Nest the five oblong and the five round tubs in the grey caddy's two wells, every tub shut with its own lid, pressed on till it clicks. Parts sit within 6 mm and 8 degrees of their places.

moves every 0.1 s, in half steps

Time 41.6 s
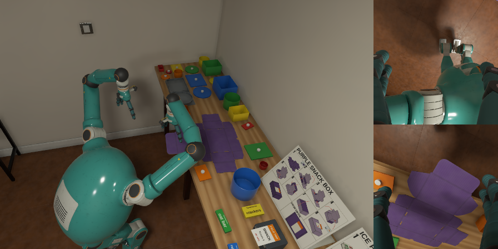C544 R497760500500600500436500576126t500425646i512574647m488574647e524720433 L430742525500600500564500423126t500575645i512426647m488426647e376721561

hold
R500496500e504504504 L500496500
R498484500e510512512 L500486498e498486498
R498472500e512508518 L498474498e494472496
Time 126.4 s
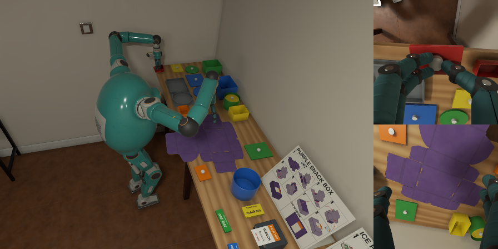C544 R544735517500600500449500586126t500425646i512574647m488574647e516701453 L462778703501600499473501596010t500516644i512489646m488491646e387715691

hold
L490508522t500478489i500520490
L479514544
L469522564
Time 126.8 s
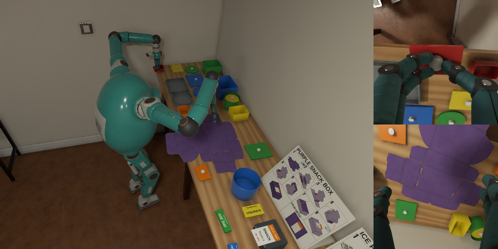C544 R544735517500600500449500586126t500425646i512574647m488574647e516701453 L460780708501600499473501596010t500517645i512489646m488491646e386715691

L463526576
L459530583500502500500
L459528585
L463528580
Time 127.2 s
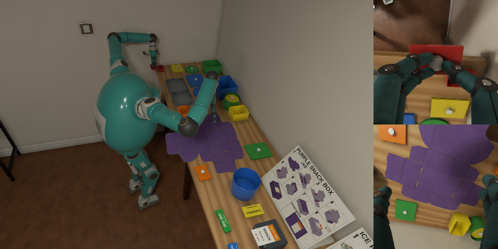C544 R544735517500600500449500586126t500425646i512574647m488574647e515701453 L451786726501600499474502597010t500517645i512489646m488491646e385717691

L465526574
L471520558
L481512540502502500500
L490506520
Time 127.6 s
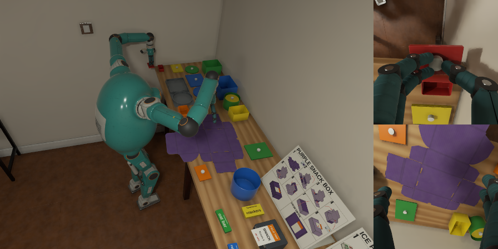C544 R544735517500600500449500586126t500425646i512574647m488574647e515701453 L445790738501600499474502597010t500517645i512489646m488491646e387720692

L498502506
hold
hold
hold
hold
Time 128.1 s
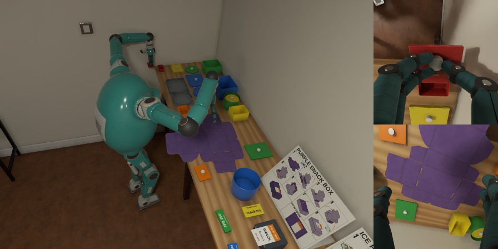C544 R544735517500600500449500586126t500425646i512574647m488574647e516701453 L445791740501600500475501597010t500517645i512489646m488491646e387720692

L526504508500500494500
L556510517498502488500
L576514523496504486500
L580514527496504486500e570534513
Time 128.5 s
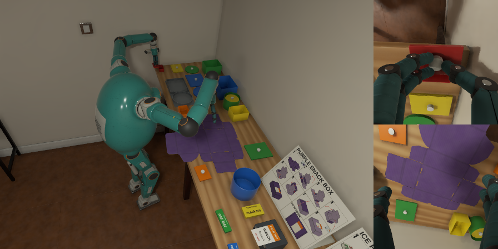C544 R544735517500600500449500586126t500425646i512574647m488574647e516701453 L455793743509600498476504597010t500517645i512489646m488491646e394726694

L564520519
L542520511
L518518506
L504512502
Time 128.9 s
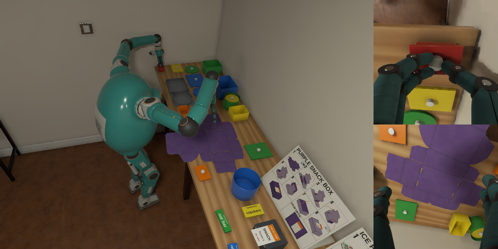C544 R544735517500600500449500586126t500425646i512574647m488574647e516701453 L465797746512599497477506597010t500517644i512489646m488491646e405731695

hold
L500504500500502500500
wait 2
L498502500
L500498500
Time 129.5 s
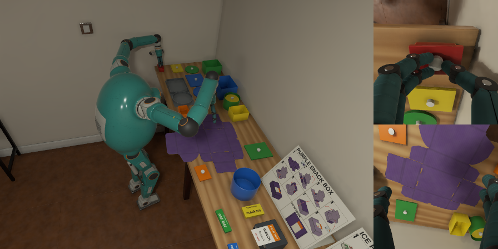C544 R544735517500600500449500586126t500425646i512574647m488574647e516701453 L465797746512599497478506597010t500517644i512489646m488491646e405731695

L500498498
L502498496
L504500494
L506500494
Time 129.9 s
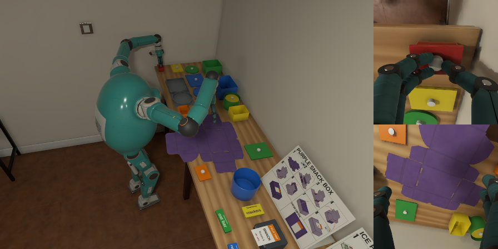C544 R544735517500600500449500586126t500425646i512574647m488574647e516701453 L466797745512599497478506597010t500517644i512489646m488491646e405731695

L506500496
L506500498
L506502498506500500500
L504504498510498504500
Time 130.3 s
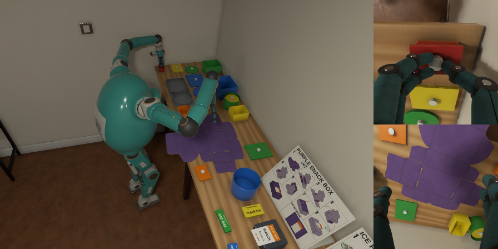C544 R544735517500600500449500586126t500425646i512574647m488574647e516701453 L467797745512599498478504597010t500517644i512489646m488491646e405731695

L504504496506500510500
L508502498500500514500
L506506500498500512500
L504508502498500508500
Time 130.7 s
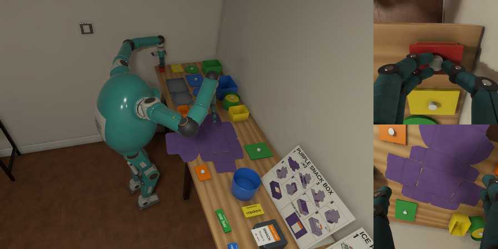C544 R545735517500600500449500586126t500425646i512574647m488574647e516701453 L468798744504600500478501597010t500517644i512489646m488491646e409731695

L500512502
L500518500
L500518500m500517492
L500518500498500502500
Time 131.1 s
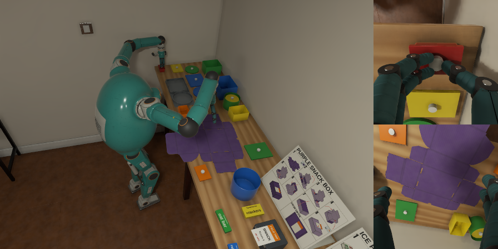C544 R544735516500600500449500586126t500425646i512574647m488574647e516701453 L468798744502600500477500597010t500517644i512489645m488491646e411732695

hold
hold
L498508500
L498500500
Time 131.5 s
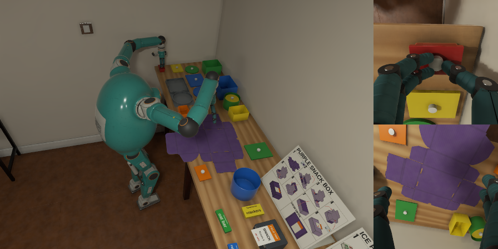C544 R544735517500600500449500586126t500425646i512574647m488574647e516701453 L468798744502600500477501597010t500517644i512489645m488491646e411732695

L500486500
L502472496
L508464474
L515470448
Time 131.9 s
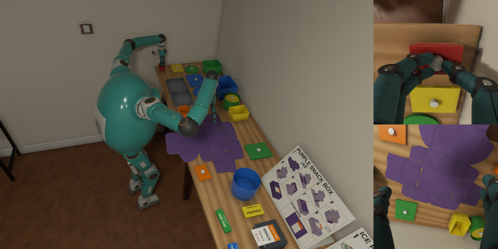C544 R544735517500600500449500586126t500425646i512574647m488574647e516701453 L469794743501600499477501597010t500517644i512489645m488491646e409730696

L523480424e472476498
L531490406e478478498
L535492400
L535494398500498500500
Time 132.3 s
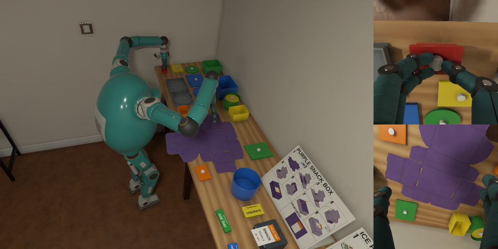C544 R544735517500600500449500586126t500425646i512574647m488574647e516701453 L474790725501600500478500597010t500517644i512489645m488491646e405725695

L535494396
L533494396
L533492396
L535492396
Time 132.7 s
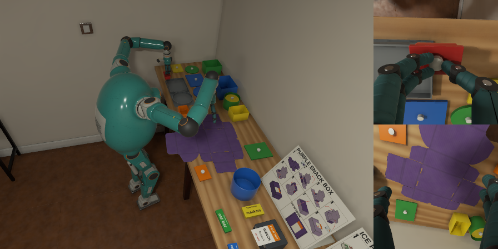C544 R544735517500600500449500586126t500425646i512574647m488574647e516701453 L482789702501600500477500597010t500517644i512489645m488491646e407725695

L535492398e538500500
L535494396498498500500
L535494396
L535492398
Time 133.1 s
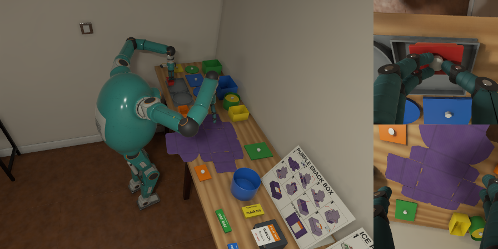C544 R544735517500600500449500586126t500425646i512574647m488574647e516701453 L489787679501600500476500597010t500517644i512489645m488491646e416727695

L535492398
L535492396
L533494396e574504479
L533494398
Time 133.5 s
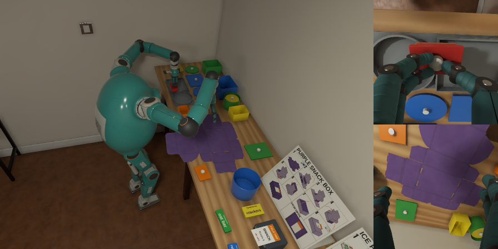C544 R544735517500600500449500586126t500425646i512574647m488574647e516701453 L497785653501600500476500597010t500517644i512489645m488491646e432729692

L535492396
L535494396498498500500
L535492398
L533492398
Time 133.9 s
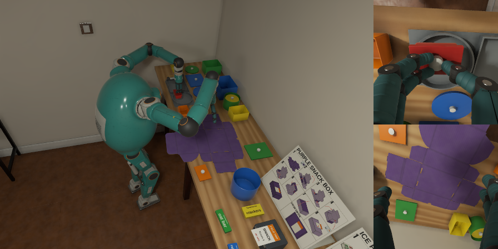C544 R544735517500600500449500586126t500425646i512574647m488574647e515701453 L505783630500600500475500597010t500517644i512489645m488491646e451730683

L533492396
L533492396e577494435
L533494400e573490431
L531494406
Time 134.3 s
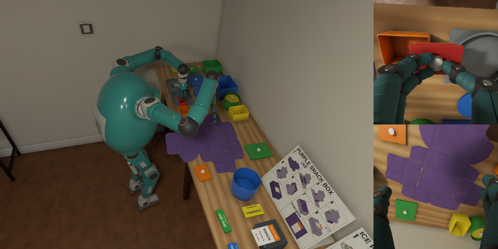C544 R544735517500600500449500586126t500425646i512574647m488574647e516701453 L512782607500600500475500597010t500517644i512489645m488491646e468729669

L525494424
L517496448500498498500
L508498474
hold
